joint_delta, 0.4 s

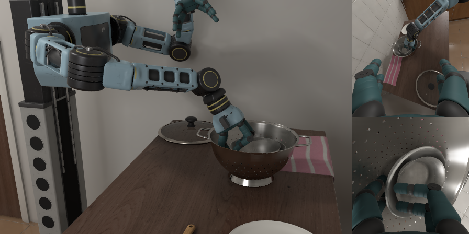R joints 82 39 -94 77 -118 56 -134, 672 -224 78, 54 0 -84, 84 4 54, 20, tips 21 -54 132, 19 -17 102, -19 -18 102, -19 -52 132. L joints 66 22 -23 117 74 -102 73, 459 42 395, 40 -65 -65, -91 -20 -36, 112, tips 19 66 131, 19 -66 131, -19 -66 131, -19 66 131. Torso joints 647. Camera 780 -1188 496, -29 90 -31, 95 30 -2

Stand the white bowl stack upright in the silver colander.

R531521512538517539497496t500505501i500500500m500500500r500500500
